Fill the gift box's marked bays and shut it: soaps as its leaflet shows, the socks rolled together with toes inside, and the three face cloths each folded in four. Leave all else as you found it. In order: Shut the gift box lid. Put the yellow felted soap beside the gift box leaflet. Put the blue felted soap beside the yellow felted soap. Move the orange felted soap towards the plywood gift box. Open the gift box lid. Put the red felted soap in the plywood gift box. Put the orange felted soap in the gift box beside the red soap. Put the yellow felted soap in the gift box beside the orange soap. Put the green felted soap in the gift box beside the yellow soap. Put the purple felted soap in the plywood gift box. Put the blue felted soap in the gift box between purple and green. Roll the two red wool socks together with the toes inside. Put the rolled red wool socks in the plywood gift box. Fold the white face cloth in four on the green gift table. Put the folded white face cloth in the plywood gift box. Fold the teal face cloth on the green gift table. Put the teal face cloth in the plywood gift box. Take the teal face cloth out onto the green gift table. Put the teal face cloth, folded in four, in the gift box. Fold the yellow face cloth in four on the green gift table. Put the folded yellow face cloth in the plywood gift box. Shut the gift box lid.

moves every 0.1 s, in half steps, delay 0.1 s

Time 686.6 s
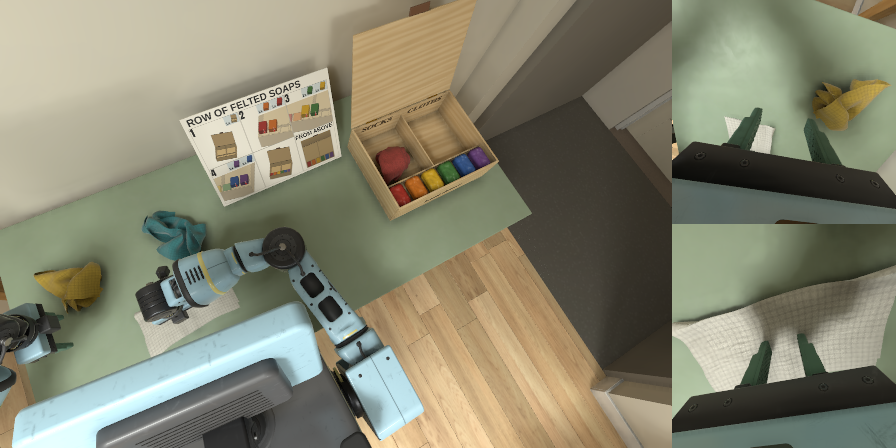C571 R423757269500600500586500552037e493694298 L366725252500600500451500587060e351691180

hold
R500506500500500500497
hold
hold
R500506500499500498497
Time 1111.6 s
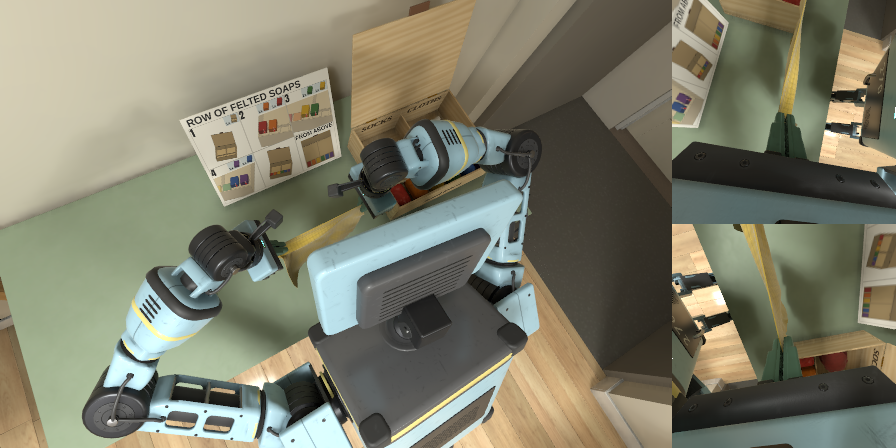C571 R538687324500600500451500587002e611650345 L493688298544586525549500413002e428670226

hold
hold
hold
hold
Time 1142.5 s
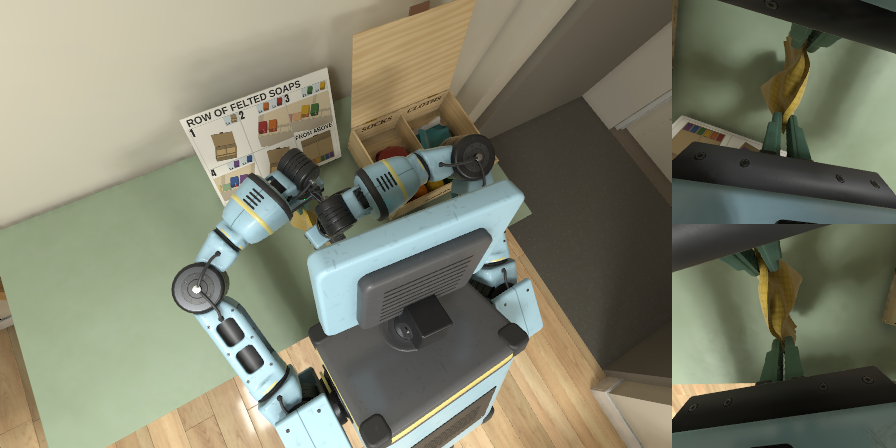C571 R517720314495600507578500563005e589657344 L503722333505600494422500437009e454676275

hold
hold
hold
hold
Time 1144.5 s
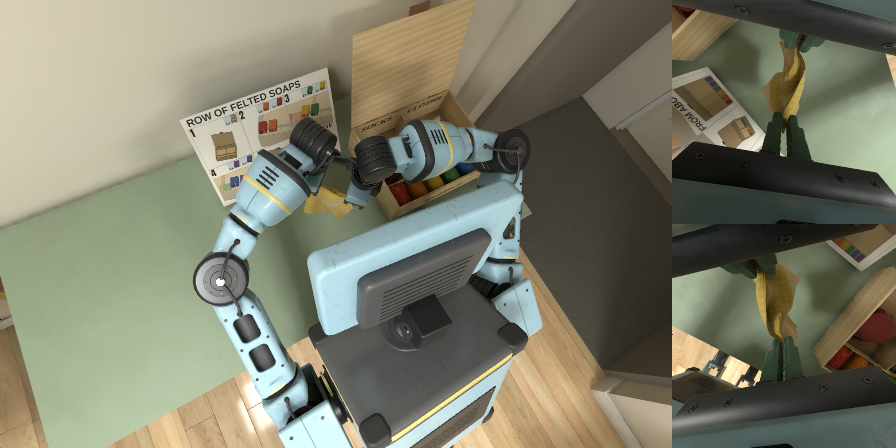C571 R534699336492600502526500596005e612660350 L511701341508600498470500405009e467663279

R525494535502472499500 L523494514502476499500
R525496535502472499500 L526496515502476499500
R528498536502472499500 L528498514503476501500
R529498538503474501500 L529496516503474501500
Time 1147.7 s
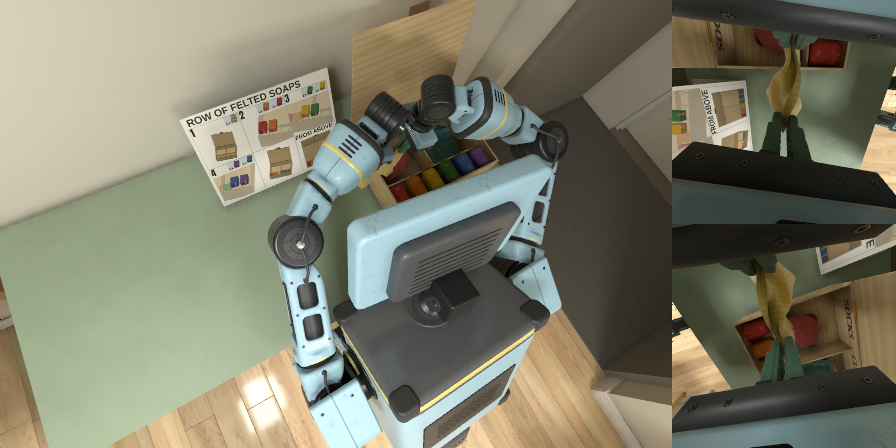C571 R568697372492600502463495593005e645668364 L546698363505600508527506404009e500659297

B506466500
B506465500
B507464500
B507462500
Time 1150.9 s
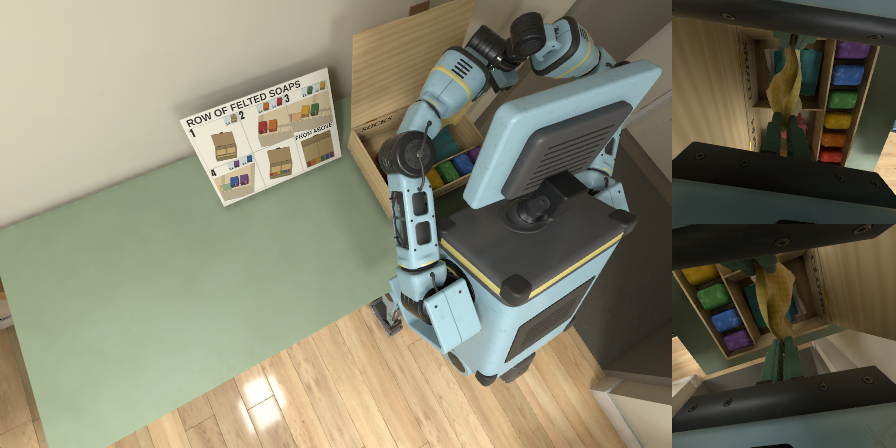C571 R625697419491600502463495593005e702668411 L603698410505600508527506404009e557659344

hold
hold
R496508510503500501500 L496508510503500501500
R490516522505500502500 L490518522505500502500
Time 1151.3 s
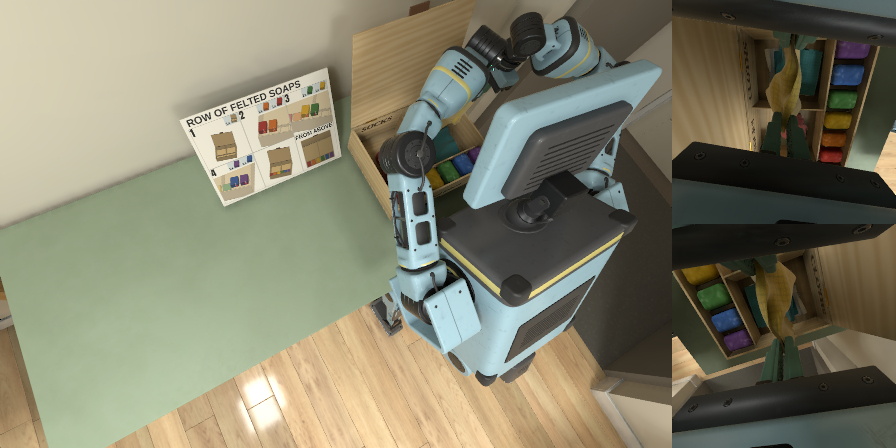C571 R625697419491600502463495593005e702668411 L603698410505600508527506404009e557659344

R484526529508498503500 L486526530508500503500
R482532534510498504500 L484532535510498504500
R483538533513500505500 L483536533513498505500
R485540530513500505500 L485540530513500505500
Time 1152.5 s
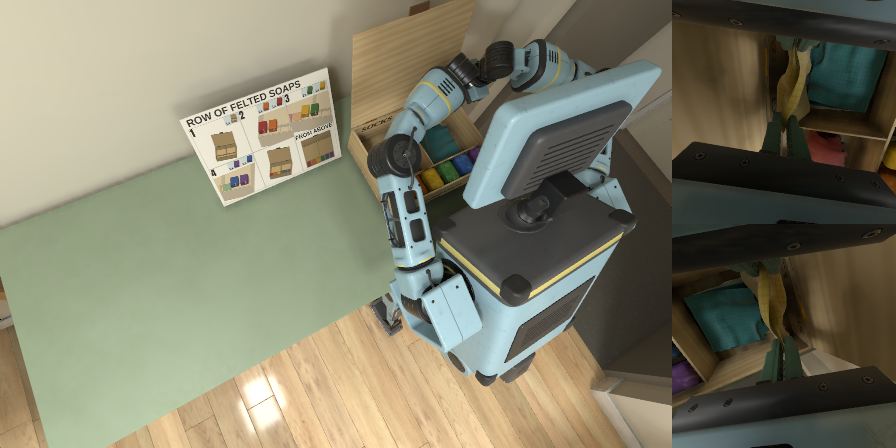C571 R618719434483596521463474589005e703679414 L597721425497596526527526407009e553669347

hold
hold
hold
hold
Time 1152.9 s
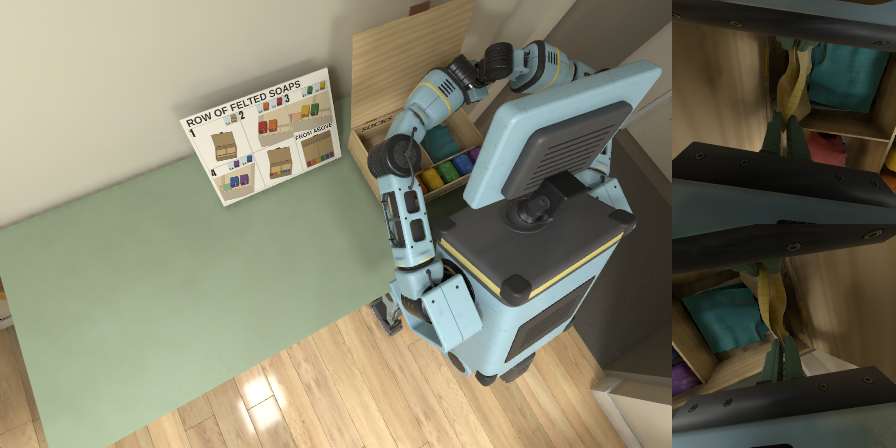C571 R618720434483596521463474589005e703679414 L597722425496596527526527407009e553669347

hold
L501498502
hold
L500500500
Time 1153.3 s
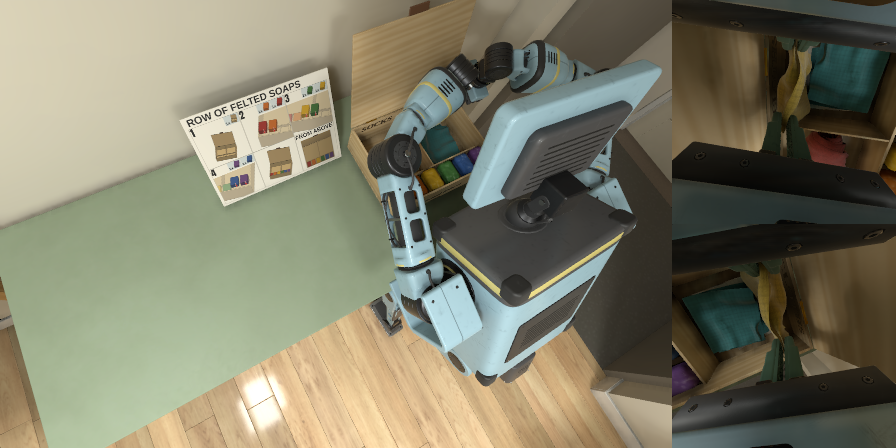C571 R618720434484596521463474589005e703679414 L597722425497596527526527407009e553669348

hold
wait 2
R502508499 L500508500
R502514499 L500516500
R501520497 L501520497
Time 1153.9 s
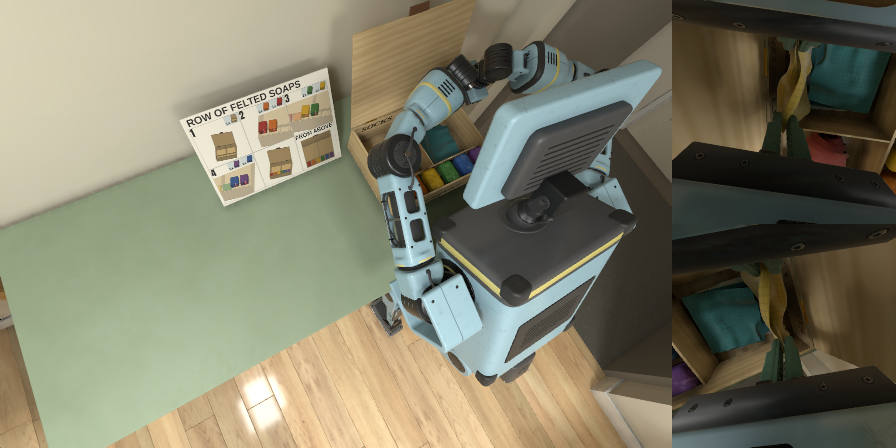C571 R618720434484596521463474589005e703679414 L597722425496596527526527407009e553669348

R501522493 L504522494
R507520486 L508520488
R511514480 L511514480
R514510477 L512510477
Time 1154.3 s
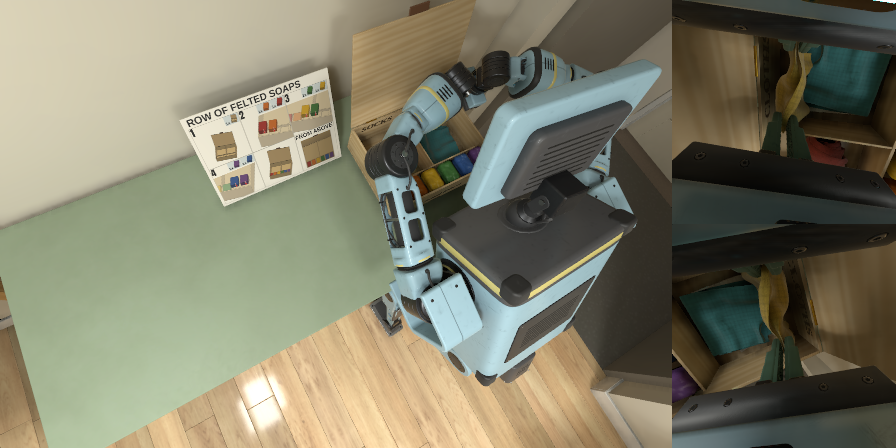C571 R619725431484596521463474589005e704681414 L598727423497596527526526407009e552671348

R514508477499500498500 L512508477497500499500
R512508477497500499500 L512508477
R512508477497500499500 L512508477497500499500
R512508477497500499500e514496496 L512510477
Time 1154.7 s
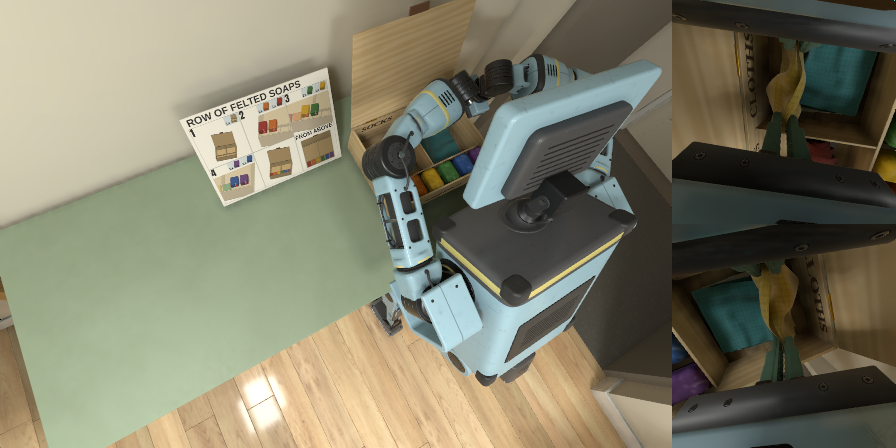C571 R622727426484597520464475590005e707682414 L601729417497597525527525407009e550670347

R512510477 L514510477497500499500
R512510477497500499500 L512510477
R512510477 L513510479
R510508483 L510510483499500498500
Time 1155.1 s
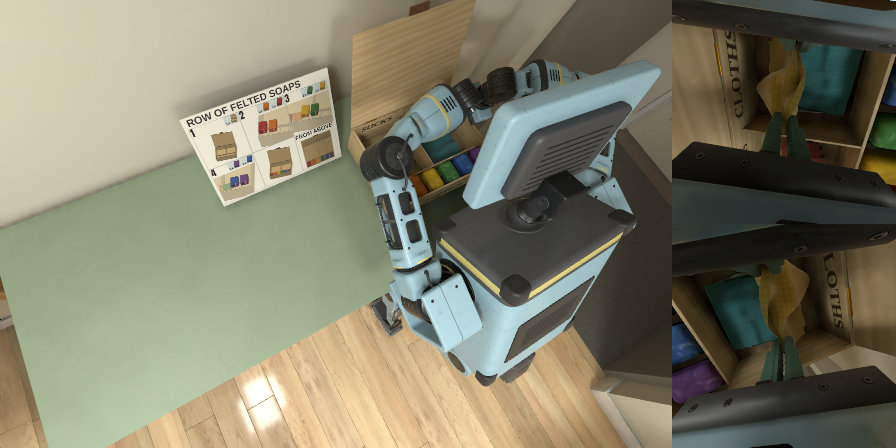C571 R624729422485597519463477590005e709682413 L603731413497597524527524407009e549670346

R506506489 L506506489
R502504495 L502504495
hold
hold
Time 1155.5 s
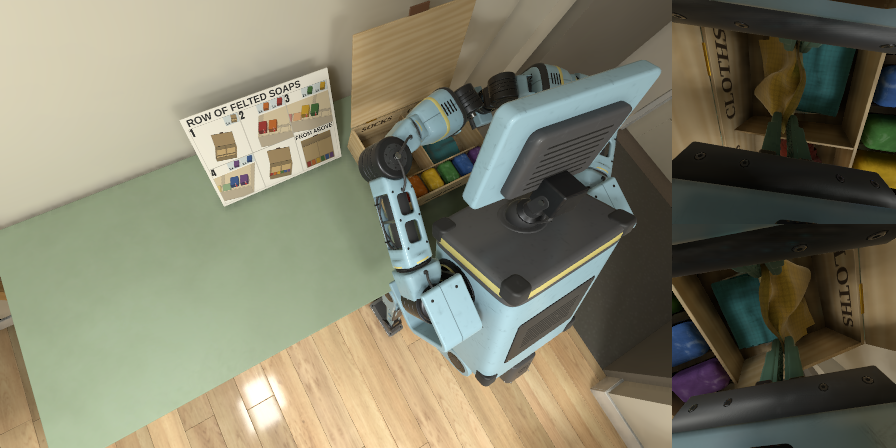C571 R625731419485597518464477590005e711683413 L605732410498597524527523407009e548670346

hold
hold
hold
R504500494499500498500 L503500492498500501500
R509502485 L509502485498502501500
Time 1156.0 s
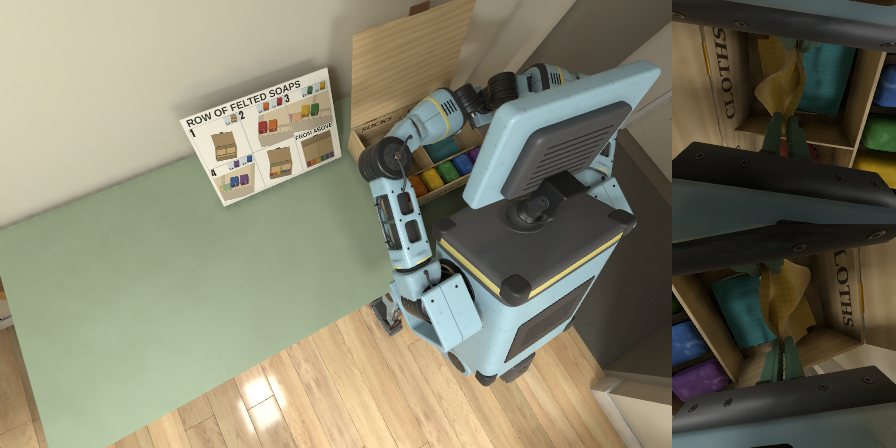C571 R625731419485597518463477590005e711683413 L604732410498597524527523407009e548670346

R512504477497500499500 L513506479497502499500
R514508477 L514508477497502499500
R514512477496498500500 L513512475496504500500
R511516476495496498500 L511516476496504500500
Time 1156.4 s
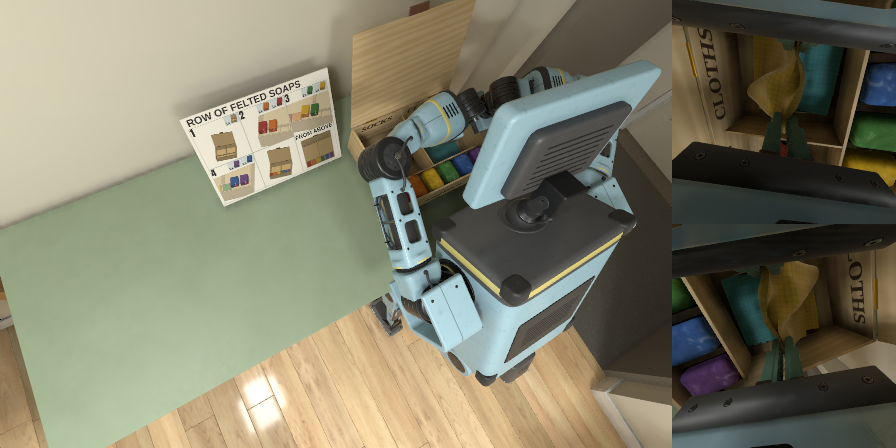C571 R628732415486597517463479591005e712684412 L607734406499598522526521406009e548670346

R512520477494496496500 L512520477495502498500
R511522480494498496500 L511522480495502498500
R509524485492498497500 L510524483493502499500
R508526488492498497500 L509526485492502497500
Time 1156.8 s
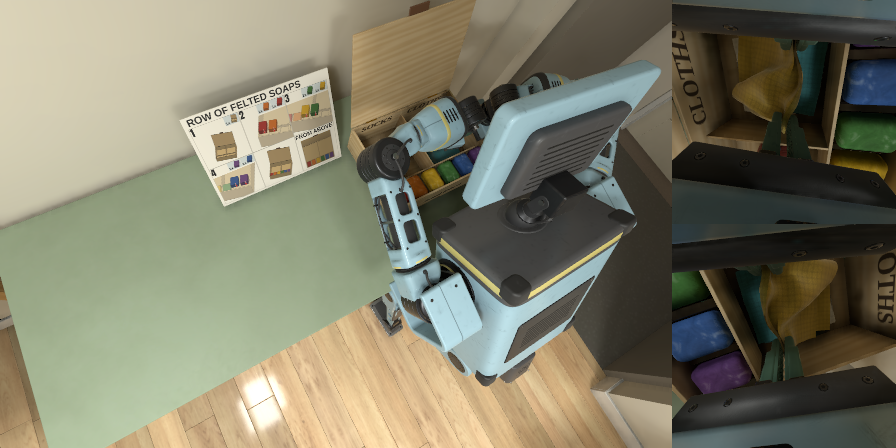C571 R630735410487598513461483590005e714686412 L609737401500598519524518405009e547672346

R507528491492496497500e502506499 L508528488492504497500e502510504
R503530492492496497500 L504530490492504497500e502514506
R502528495492498497500 L503530492492502497500
R503528497492498497500 L502530495492502497500
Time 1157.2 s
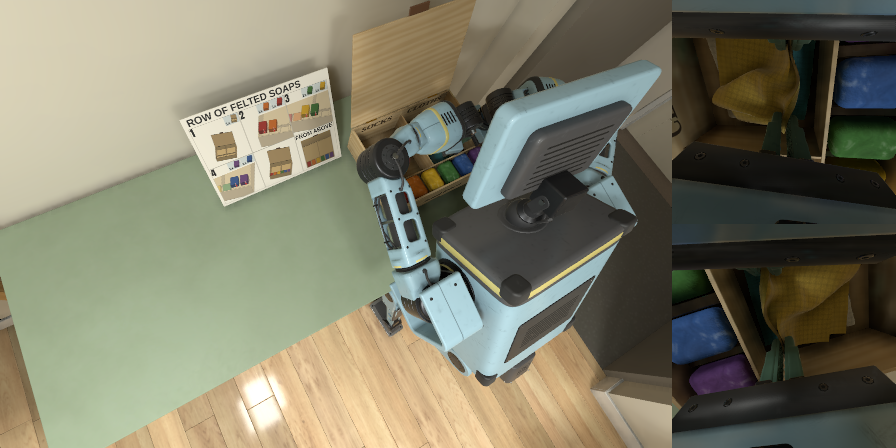C571 R632741408489599507459489590005e714688412 L611743398502599513522512403009e548675347

R501524497495498498500 L502522499495502498500
R501516497497500499500 L502514499497500499500
L502508499
R500502500
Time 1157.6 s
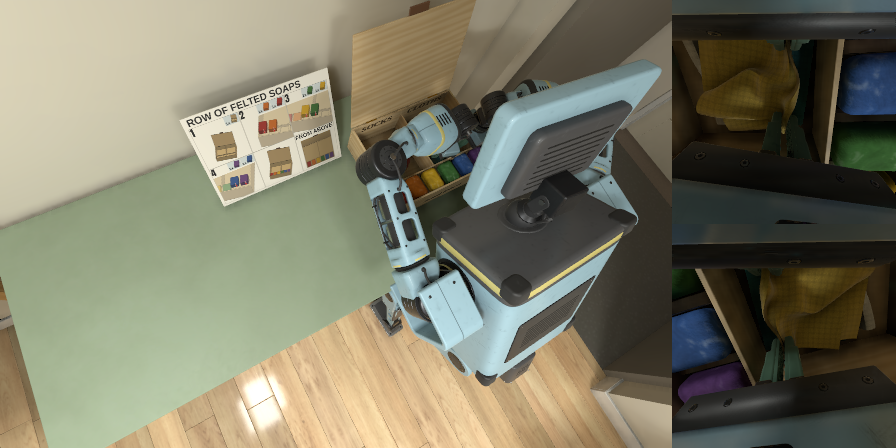C571 R632747407491600502457494590005e714690413 L611749397504600508521507402009e548678348

hold
hold
hold
R500500500500500500515 L499500498500500500515
R501500497
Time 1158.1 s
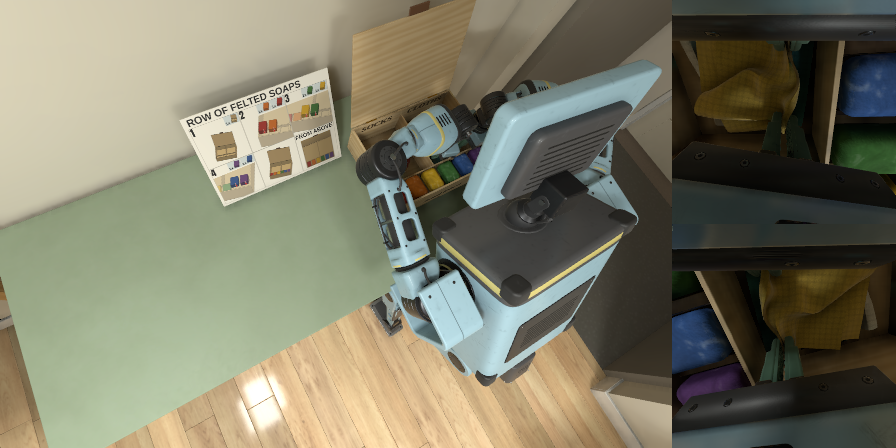C571 R632747407491600502458494590005e714690413 L612749397504600508521507402009e548679349

R501498497 L501498497
R503498497 L503496497
R502496495 L502496495
R502492495 L502494495
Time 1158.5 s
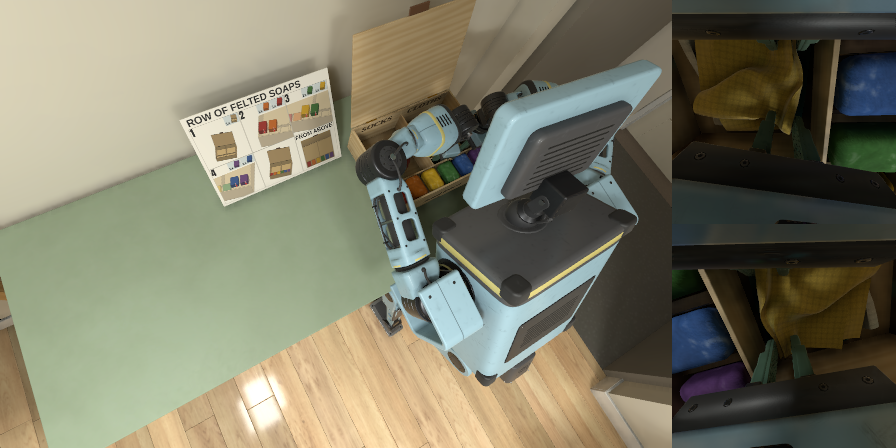C571 R632747406491600502458495590020e714690412 L612749396504600508521507402024e548678348

R503484497 L503484497
R501474497 L501474497
R500458500 L500458500
R498440505 L497442503
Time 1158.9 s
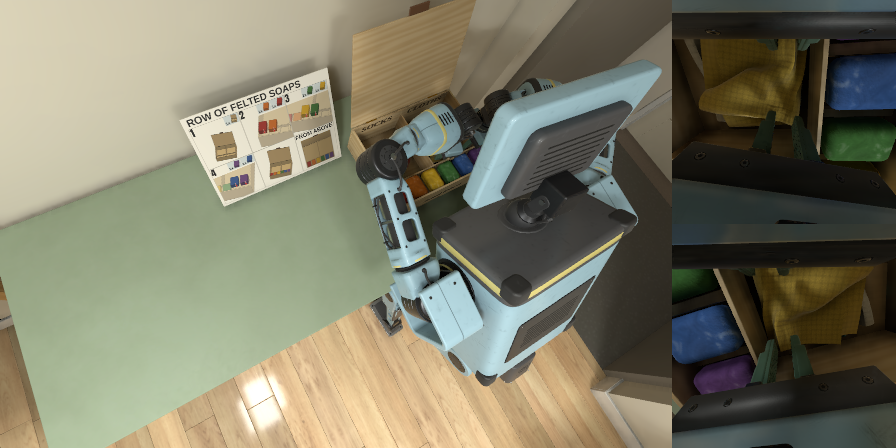C571 R633743406491600502458494590020e714689412 L612744396504600508521507402024e547676348

R491426515500502500500e490462498 L493424514
R486418523500504500500 L487416525
R483420531500504500500 L482418534499498498500
R480430535499504498500 L481430536
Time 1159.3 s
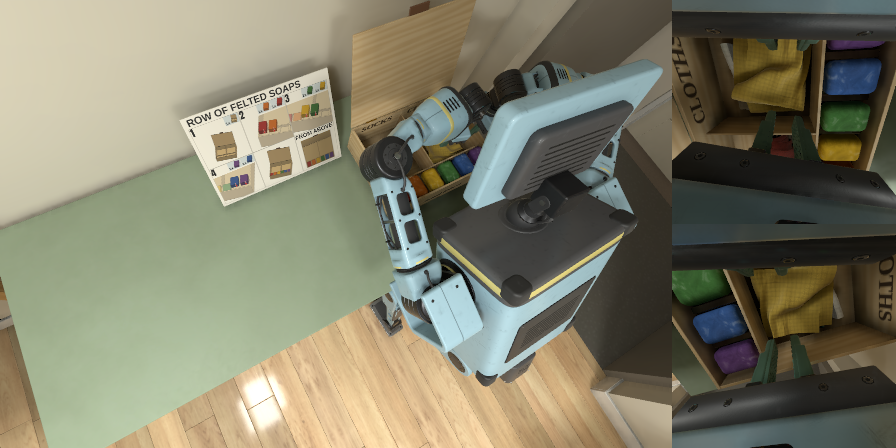C571 R631728409491600502459494591020e713682412 L610730399504600508521507403024e548669346

R484450529 L484452529500498500500
R490474517500500500500 L492474516
R497490508 L497490508
hold
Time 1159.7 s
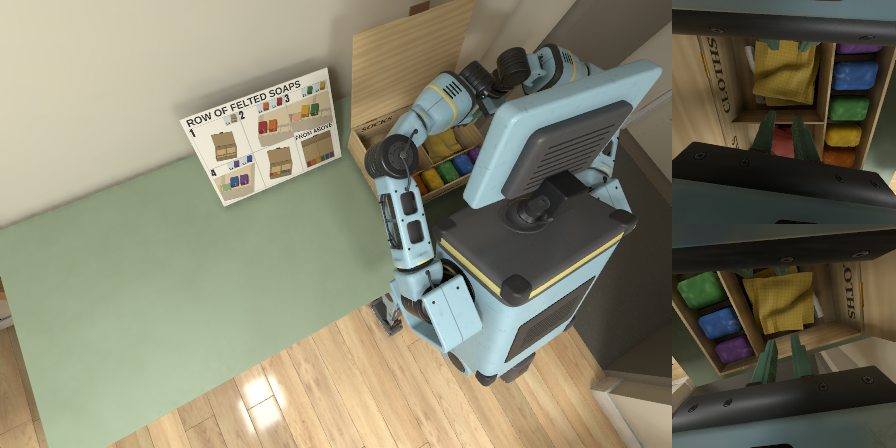C571 R628716415492600502461495592020e708677412 L607718405505600508523506403024e551666346

hold
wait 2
B499500500
B492503500
B479509500
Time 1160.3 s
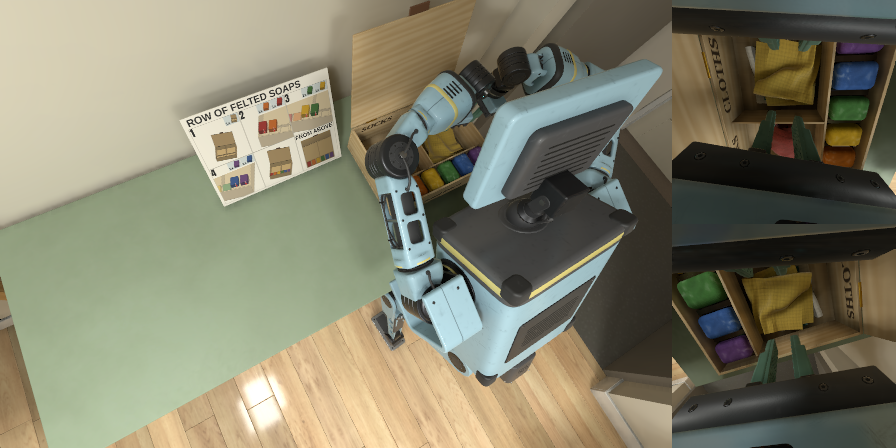C571 R628717414492600502461495592020e708677412 L607718405504600508523507403024e551666346

B466516500
B456521501
B451523501
B451522501
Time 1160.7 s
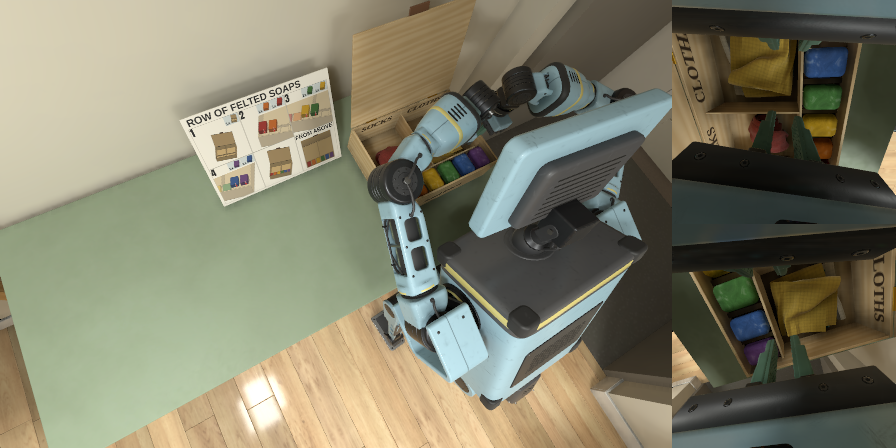C571 R629716397492600502460495592020e709677398 L608718387504600508523507403024e552666331

B458519500
B469514500
R498502505 B482508500
hold
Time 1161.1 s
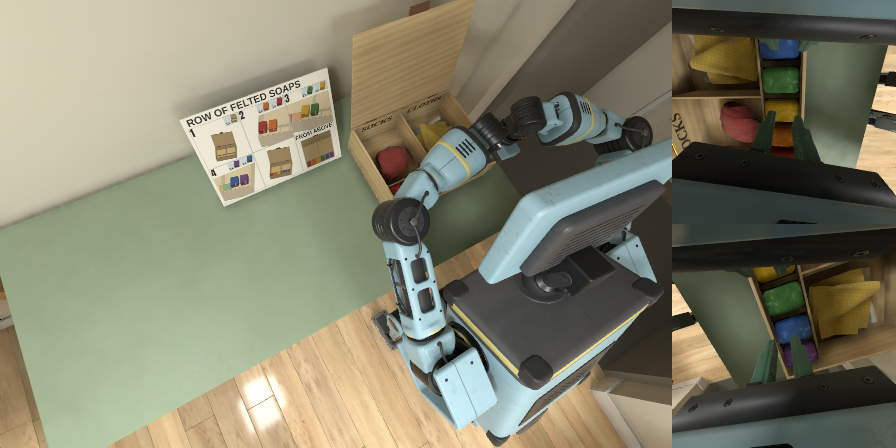C571 R631716377491600502460494592020e711677377 L610718368504600508523507403024e554666310

hold
hold
hold
hold
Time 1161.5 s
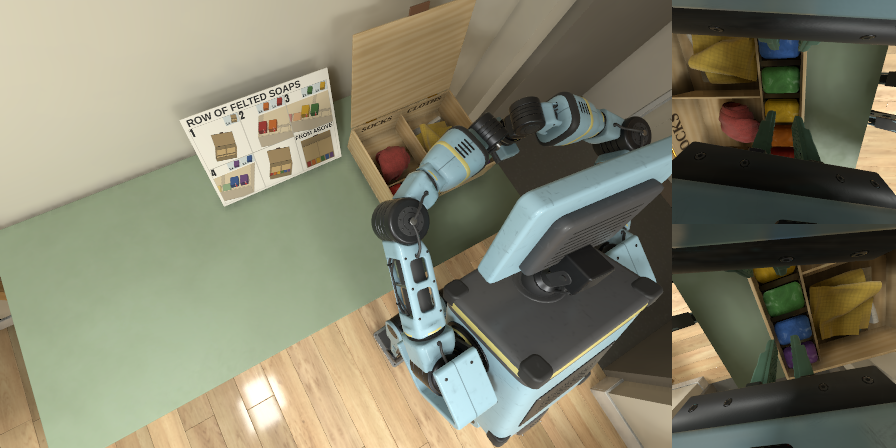C571 R631717378492600502460495592020e711677376 L610718369504600508523507403024e554666309

hold
hold
R499488509502508504540 L483492490501504502500
R499474518505516507540 L461482475501508502500
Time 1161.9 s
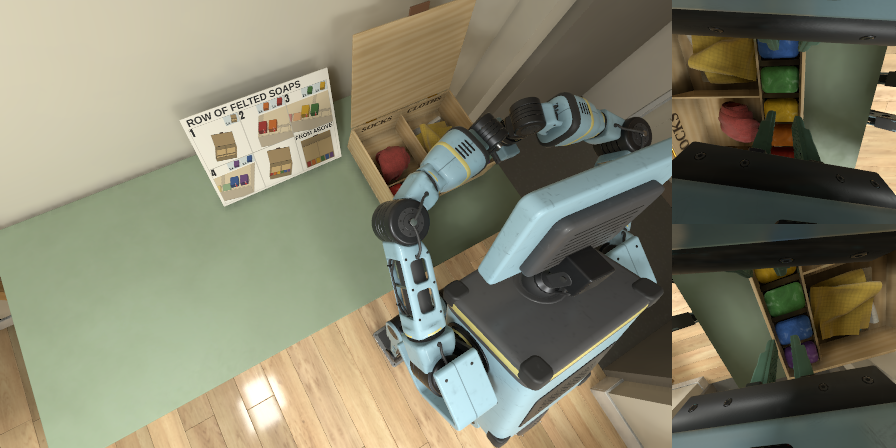C571 R631716378491600502461495592022e711677376 L610718368504600508522507403024e554666309

R496462526508522510540 L445472462502510504500
R494456533509526511540 L434470456502512504500
R493454535509526511500 L431470455500514504500
R491456534509526511500 L430472453500514504500
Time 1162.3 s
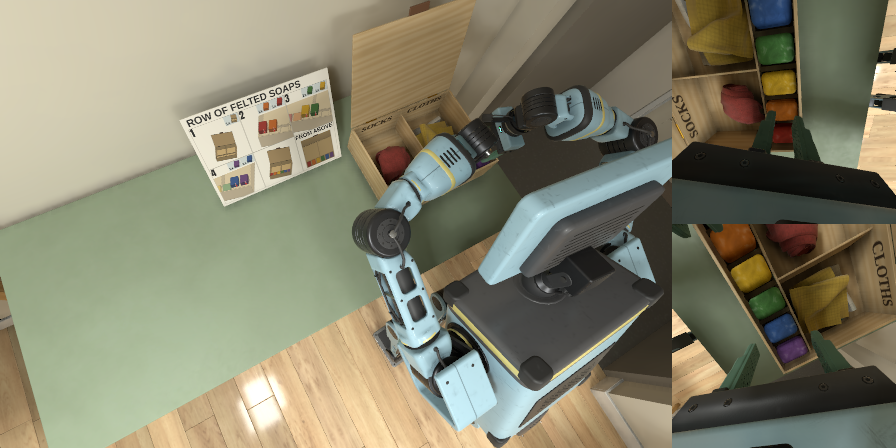C571 R630707384485598510479487597080e712675375 L596712360503600509514509401024e542663302

R488456533509528511500 L430476453500514506500
R485456532507528512500 L428480452500514506500
R483458531508526514500e496480495 L427486450500514504500
R479458533510524518500e498480494 L427492450500516504500
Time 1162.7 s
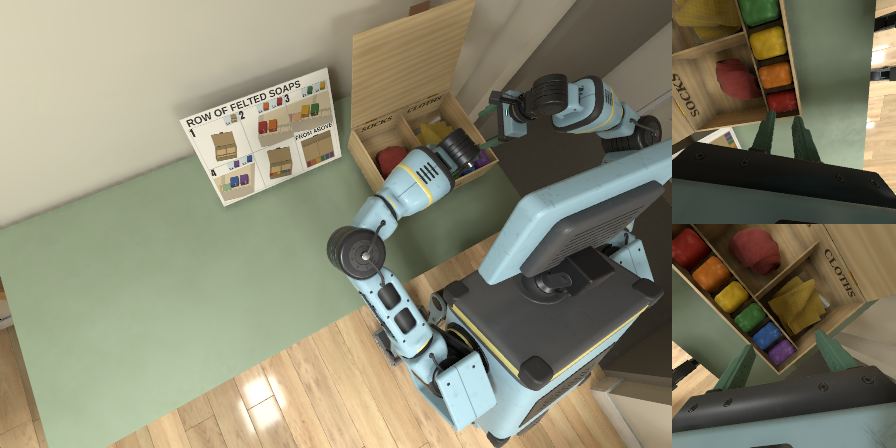C571 R627698391479596520501480598084e712672374 L580707350499599510503510401024e529661291

R476458532510524520500 L427498450500522506500
R475460532509524520500 L427500450499526507500
R471460529509522520500 L427500450498528505500
R469460530509522520500 L428500448498528505500
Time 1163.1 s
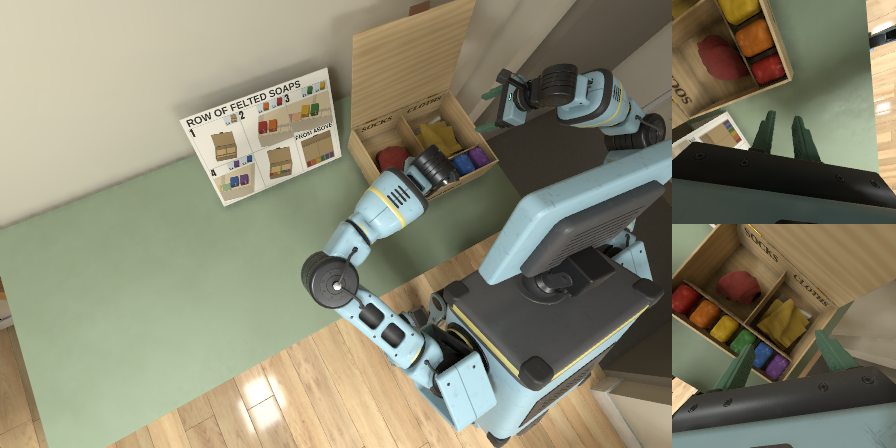C571 R622688399470590531522475594084e710668373 L564706339497599511485510402024e516663278

R467460529509522520500 L428500448499528507500
R467460529509522520500 L428500448499528507500e465512426
R465460530511522521500 L429500450498528505500
R465462530510522520500e479482496 L429500450498526505500
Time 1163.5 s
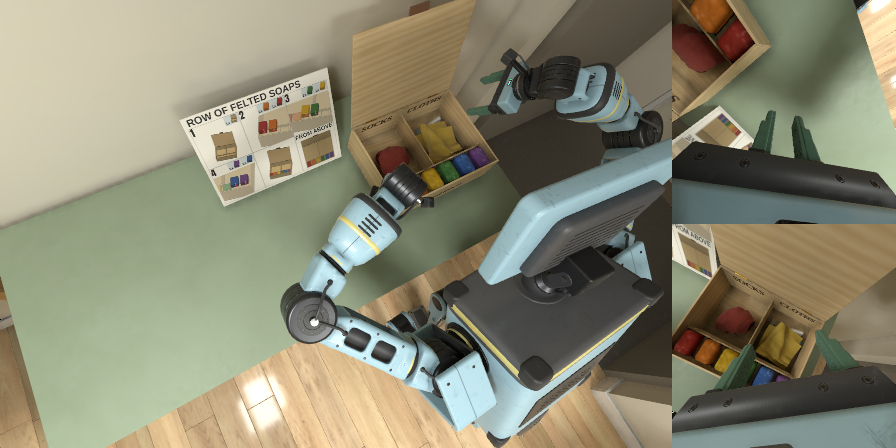C571 R615679405462582543542474587084e706666373 L548706328495599511463509407024e507667263

R462462529509522520500 L428500448498526505500
R460462530509522520500 L431500449500526504500
R461462532509522520500 L446500460500522504500
R462462533509522522500 L465500473500514504500
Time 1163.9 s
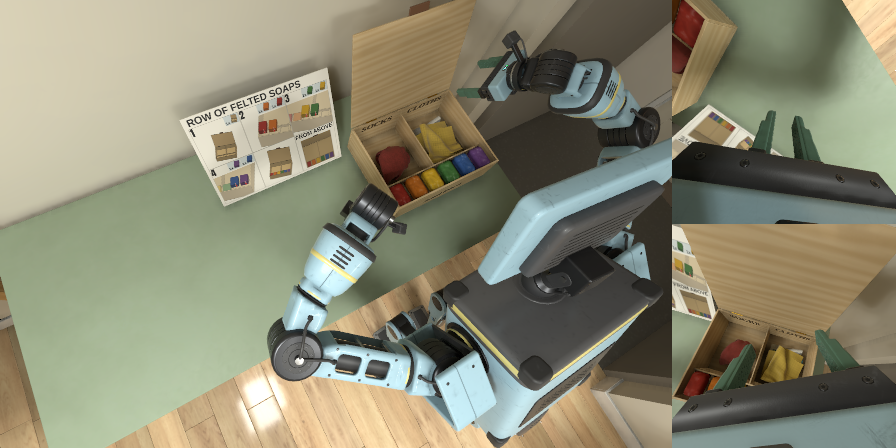C571 R607671412459573555560476577084e700662373 L532706317494599512446507416024e501672247

R461464536510520524500 L482500488499508503500
R456464536512518523500
R453464537512516523500 L500502500
R450464536513516525500e459490496
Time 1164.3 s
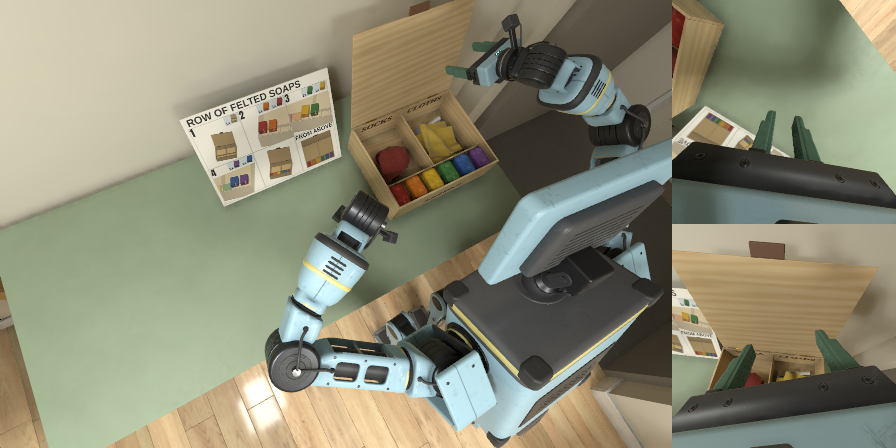C571 R597662420456560567574482565084e692661373 L529706315493599512441506420024e499674242

R448462537513516525500e460492493 L500500500
R446462538513514525500e452498494
R445466538511514526500e445500493
R446466536511514526500e443498489
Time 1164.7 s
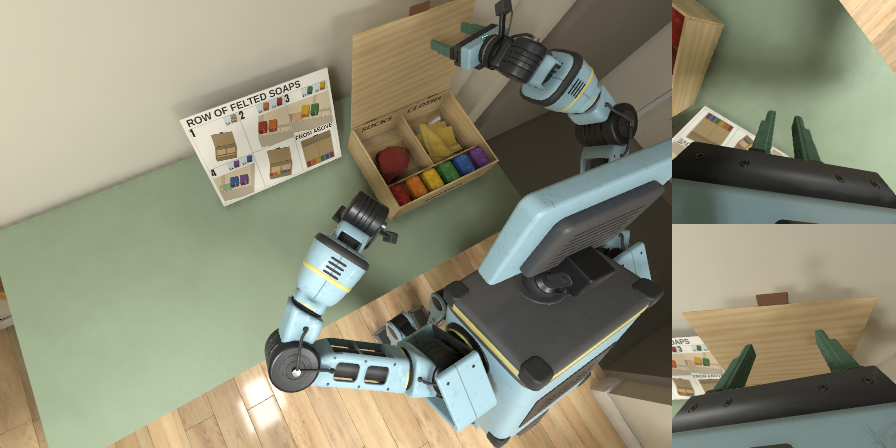C571 R586654429455546577584492554084e682659372 L529706315493599512441506419024e499674242

R456472529510512520500
R469482519507508512500
R485490511505504507500
hold
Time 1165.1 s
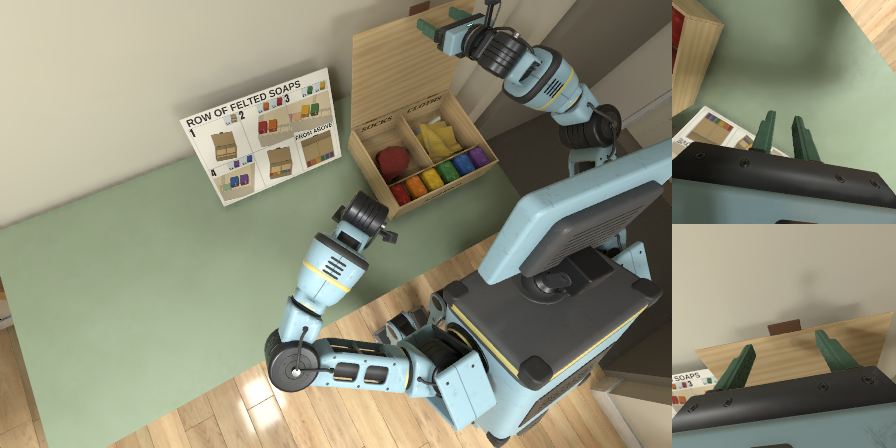C571 R578649434456536582588499548084e671659370 L529706315493599512441506419024e499674242

hold
hold
R493506509500500500495
R488510523
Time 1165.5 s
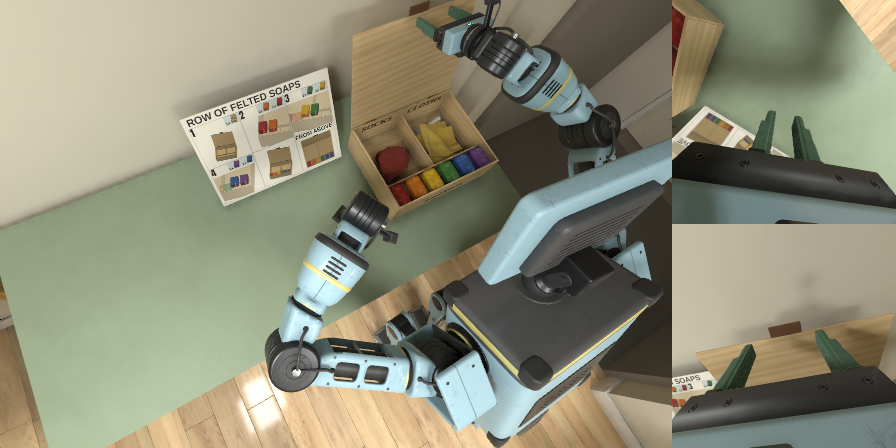C571 R577649435456534583588500547084e670659370 L529706315493599512441506419024e499674242

R483514531500500500497
R479514537
R476516541
R478514540
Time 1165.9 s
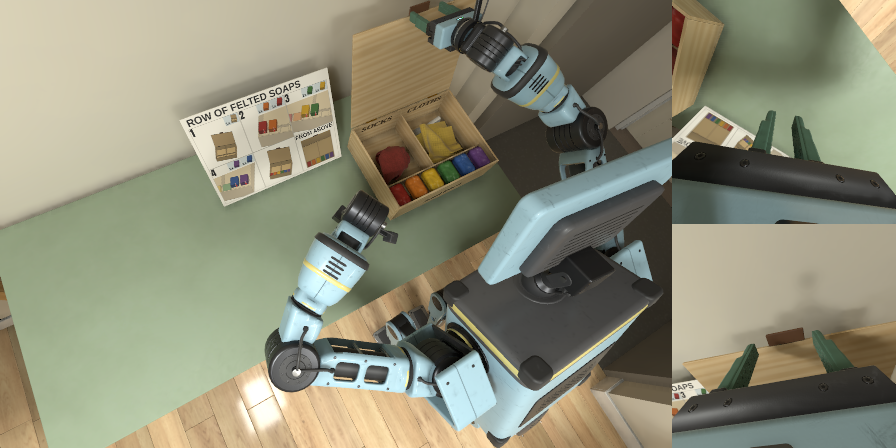C571 R573652443456534583588500547076e664662369 L529706315493599512441506419024e499674242

R483512531
R489508520
R496502510
hold
